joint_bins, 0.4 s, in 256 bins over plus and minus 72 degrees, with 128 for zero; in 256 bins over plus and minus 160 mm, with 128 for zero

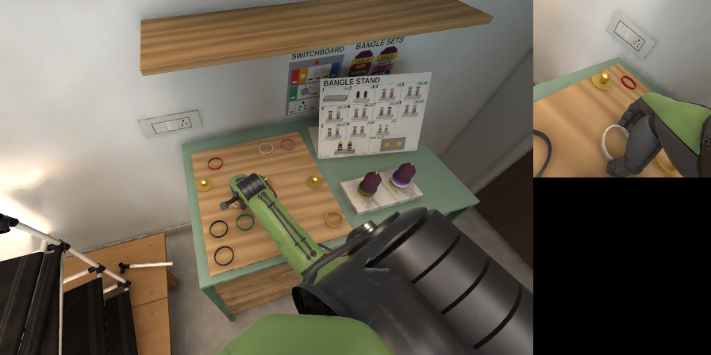R joints 7 9 90 -60 15, 530 -237 22, 1 0 -100, 97 -22 1, 56, tips 14 9 124, 21 80 125, 4 79 125, -13 77 121. Torso joints 781. Base. Head -37 53. Camera 109 -44 748, 48 -36 -80, -60 -80 0

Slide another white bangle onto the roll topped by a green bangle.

127 129 137 120 129 105 129 133 128 128 125 128 128 126 128 128 127 128 128 128 128 128 128 128
